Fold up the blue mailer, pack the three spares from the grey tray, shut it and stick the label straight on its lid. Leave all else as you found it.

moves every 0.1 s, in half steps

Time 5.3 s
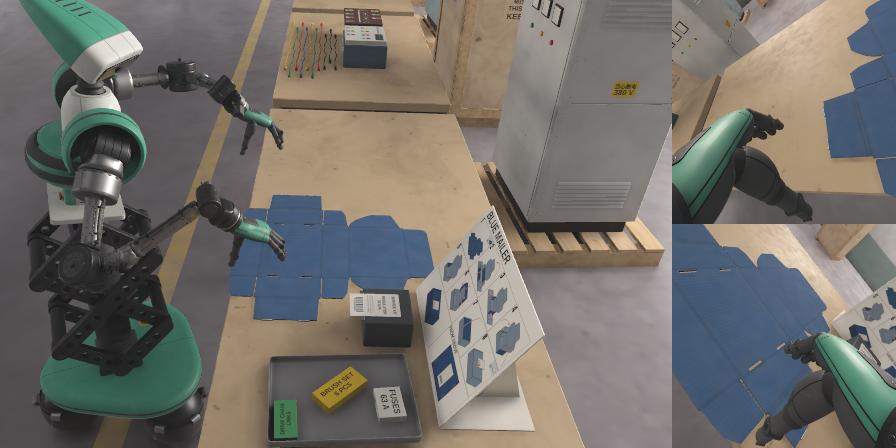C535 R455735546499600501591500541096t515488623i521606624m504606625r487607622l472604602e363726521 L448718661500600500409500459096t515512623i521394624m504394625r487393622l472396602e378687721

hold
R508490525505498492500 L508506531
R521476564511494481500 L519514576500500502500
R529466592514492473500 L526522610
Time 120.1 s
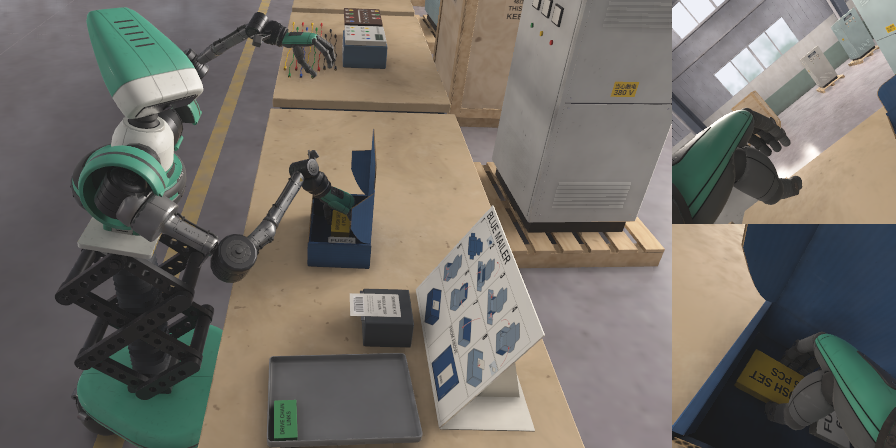C535 R508751613500599514600500499047t516516625i521578626m504579625r487578622l473578609e444725533 L491662684556582490419557514042t515482625i521425626m504425625r488424622l472422609e383683729

R498516498t500504500i500498500m500499500r500499500l499500500
Rt500499500i500501500m500501500r500501500l500501500
Rt500499500i500502500m500502500r500502500l501502500
R500500500t500499500i500502500m500502500r500502500l501503500
Rt500498500i500502500m500503500r500503500l500503500
Rt500494500i500505500m500505500r500506500l500505500
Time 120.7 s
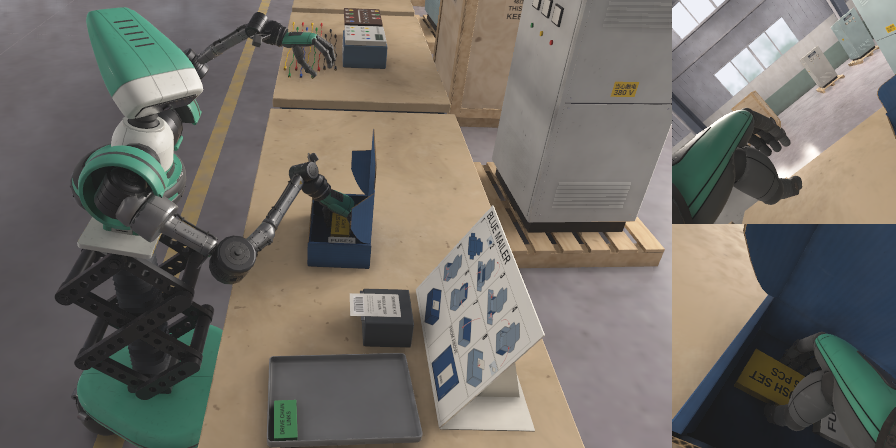C535 R508753613500599514600500499052t516514625i521581626m504581625r487580622l473581609e444726532 L490662684556582490419557514042t515482625i521425626m504425625r488424622l472422609e383683729

Rt500493500i500506500m500506500r500507500l500505500
Rm500504500r500505500
Rt499497500
Rl499502500
hold
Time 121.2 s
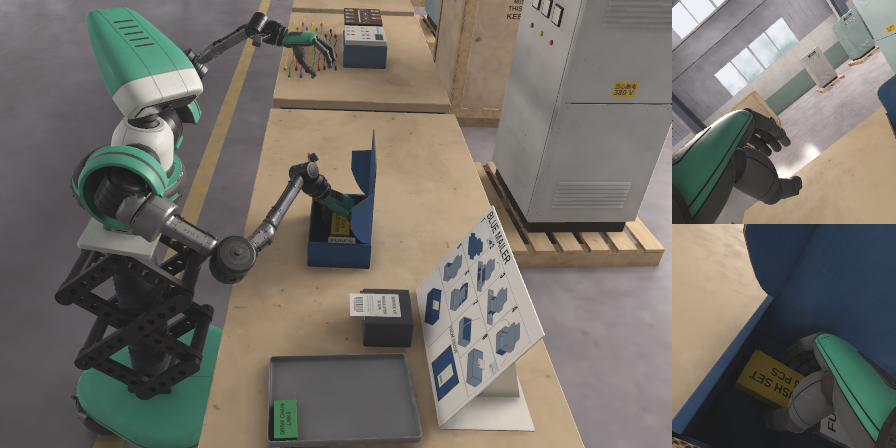C535 R508753613500599514600500499065t515507625i521587626m504586625r487587622l473588609e444726532 L490662684556582490419557514042t515482625i521425626m504425625r488424622l472422609e383683729

Rl499502500
Rt500501500
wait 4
R498498500
hold
hold
hold
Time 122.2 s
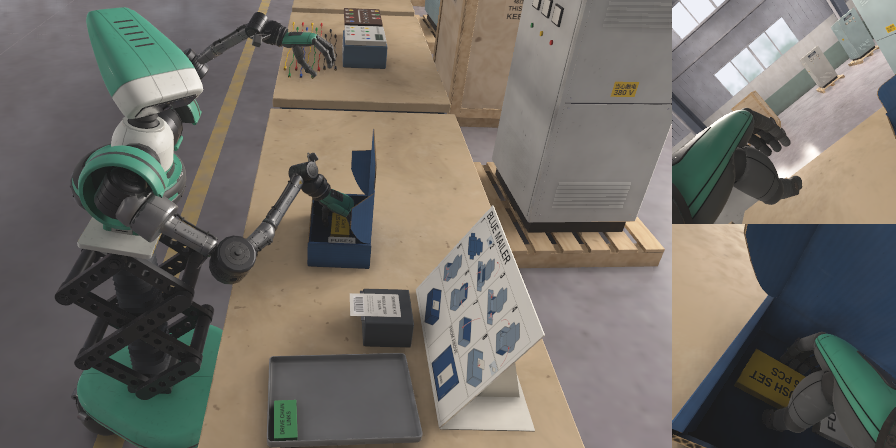C535 R508753613500599514600500499064t515507625i521587626m504586625r487587622l472589609e444726532 L490662684556582490419557514042t515482625i521425626m504425625r488424622l472422609e383683729

R500468500
R500438500
R498422500
R498424498e520464507
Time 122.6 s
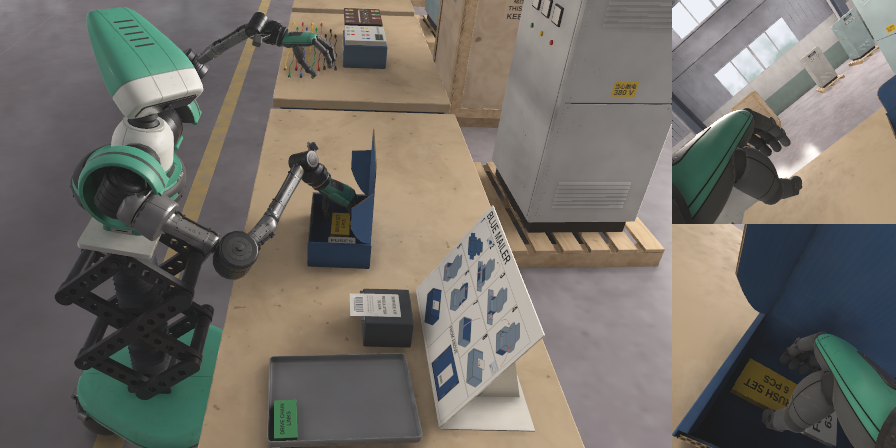C535 R508742613500599514600500499064t515507625i521587626m504586625r487587622l472589609e446722533 L490662684556582490419557514042t515482625i521425626m504425625r488424622l472422609e383683729

R500424500e520460507
R494428496t500499500l500501500
R458448473498500500500
R422472444496498500500
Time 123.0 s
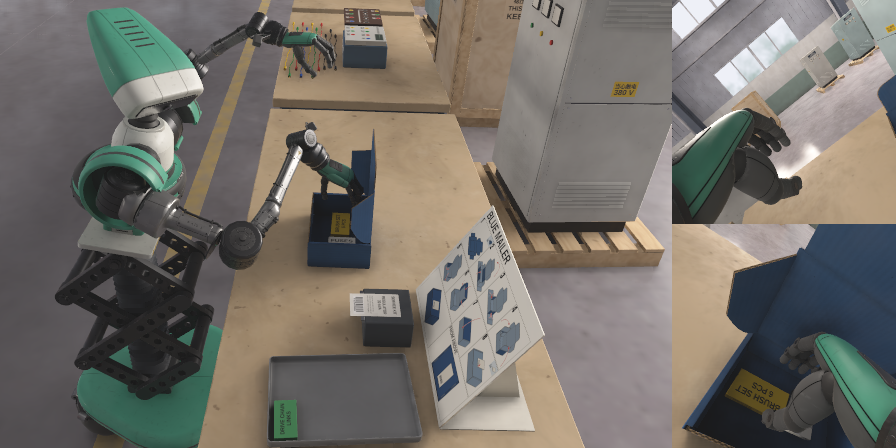C535 R507729612500599514600500499064t515507625i521587626m504586625r487587622l472589609e448716532 L491662684556582490419557514042t515482625i521425626m504425625r488424622l472422609e383683729

R426490412
R452500392496498502500
R473506378496498502500
R483510374496496502500e438500393
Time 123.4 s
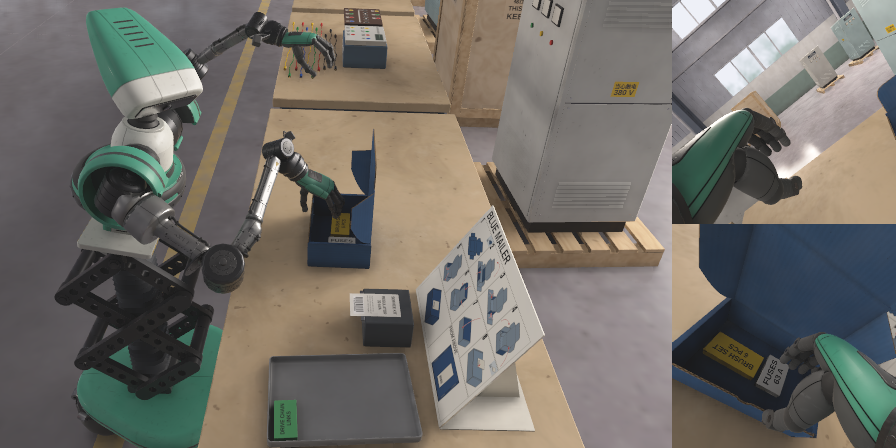C535 R493727590501599512600499500065t515507625i521587626m504586625r487587622l472590609e440720513 L490662684556582490419557514042t515482625i521425626m504425625r488424622l472422609e383683729

R485510371e428492392
R487506371496498500500e421486400
R487508373494498500500e415478408
R487506373
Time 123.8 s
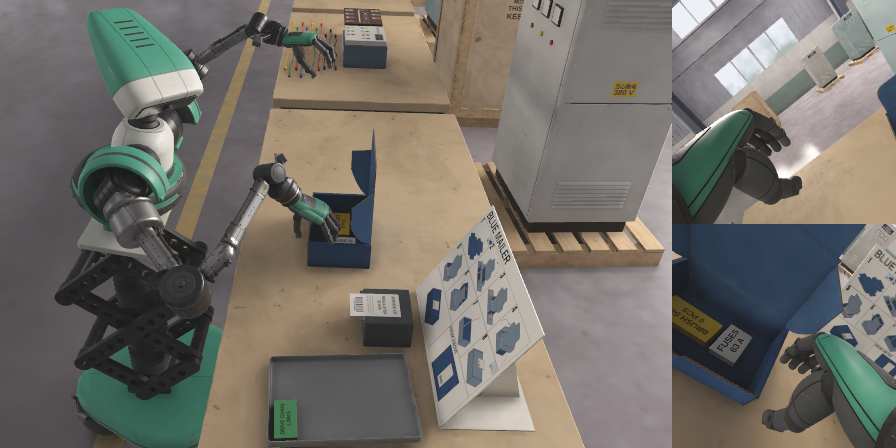C535 R491729566501599510600499502065t515507625i521587626m504586625r487587622l472590609e423717492 L490662684556582490419557514042t515482625i521425626m504425625r488424622l472422609e383683729

R487506373496498502500
R487508375496496502500
R487508375496496502500
R487506375496498502500
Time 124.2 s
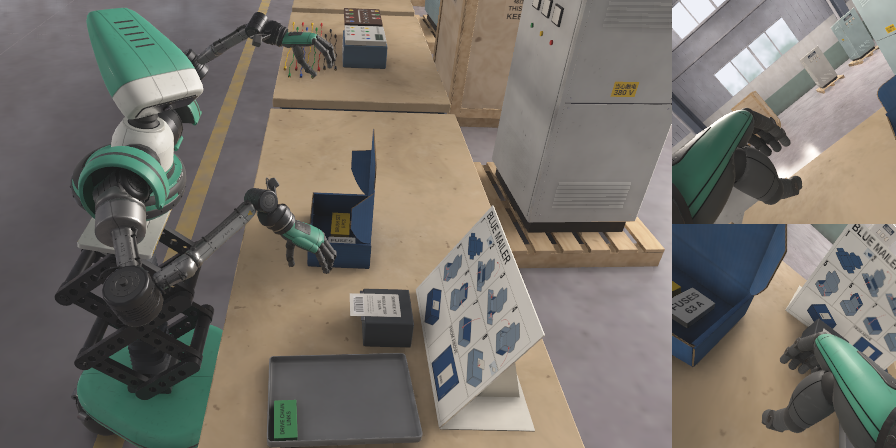C535 R488731535500600507600500504065t515507625i521587626m504586625r487587622l472590609e401705476 L490662684556582490419557514042t515482625i521425626m504425625r488424622l472422609e383683729

R487506375496498500500
R487508375496498500500
R489506373e428388503
R489504373498498500500e447424510
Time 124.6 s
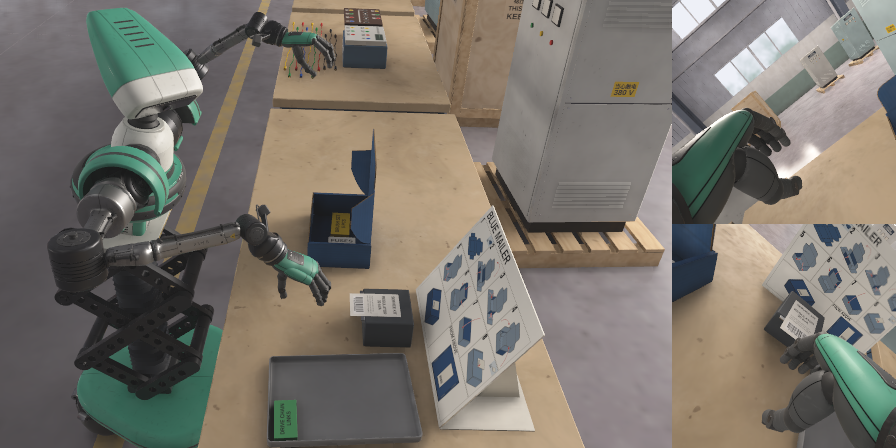C535 R486732508500600505600500506065t515507625i521587626m504586625r487587622l472590609e382679473 L490662684556582490419557514042t515482625i521425626m504425625r488424622l472422609e383683729

R489504371498498500500
R487506371
R487508371496498500500
R489508373
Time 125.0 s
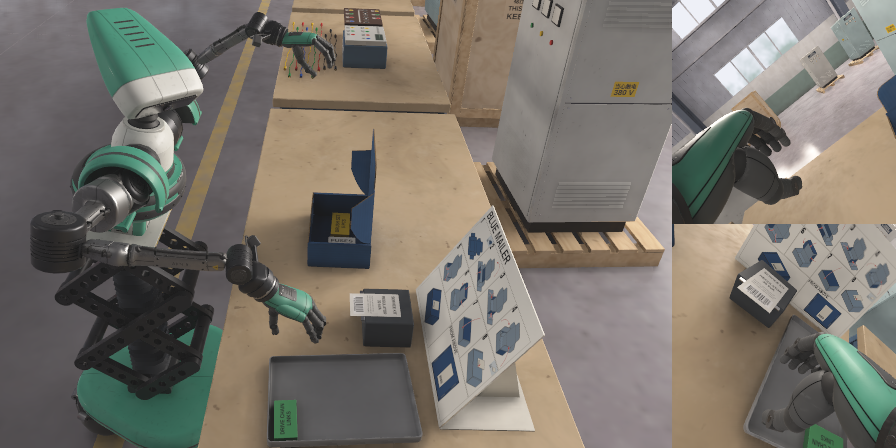C535 R483734480500600504600500507065t515507625i521587626m504586625r487587622l472590609e376673474 L490662684556582490419557514042t515482625i521425626m504425625r488424622l472422609e383683729

R489506373496498500500
R489506373496498502500
R487506371496498502500
R489508381496498500500
